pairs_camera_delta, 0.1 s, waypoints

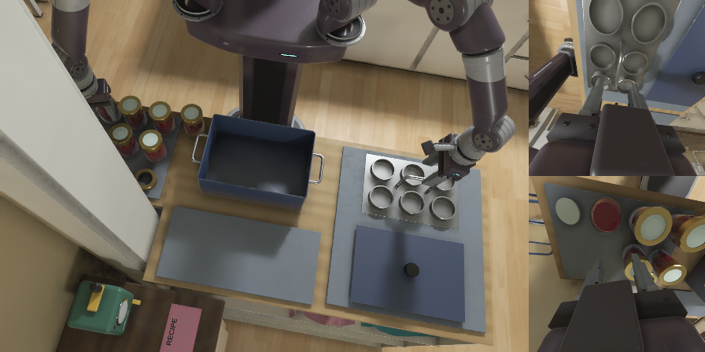R -424 -157 1082, -4 39 92, 99 -13 10, 52. L 415 -10 1048, -21 35 91, -17 91 -39, 46. Base. Camera 1080, 4 -39 -92

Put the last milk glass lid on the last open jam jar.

R: position x=-40 y=-28 z=+10 rotation rx=+1.3 ry=-10.9 rz=-25.8 grip=+7 | L: position x=-1 y=+1 z=+1 rotation rx=-0.2 ry=+0.4 rz=-0.1 | base forward=+0 left=+0 turn_left=+0.0
